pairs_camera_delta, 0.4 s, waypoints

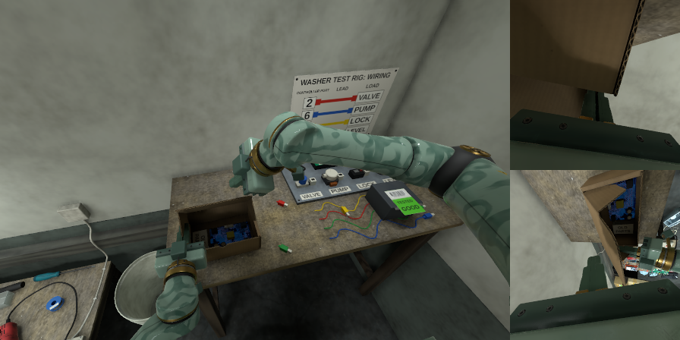R -48 30 500, -52 38 76, 11 92 -38, 0. L -198 165 579, -23 -53 82, -97 14 -18, 2. Base. Head -13 42. Camera 615, 0 -74 -67

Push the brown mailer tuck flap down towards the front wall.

R: position x=-48 y=+36 z=-11 rotation rx=+2.8 ry=-2.0 rz=-4.7 grip=+1 | L: position x=+1 y=+3 z=+3 rotation rx=-1.3 ry=-0.2 rz=-0.2 grip=-2 | base forward=+0 left=+0 turn_left=+0.0 | head pan=+0.1 tilt=+0.0
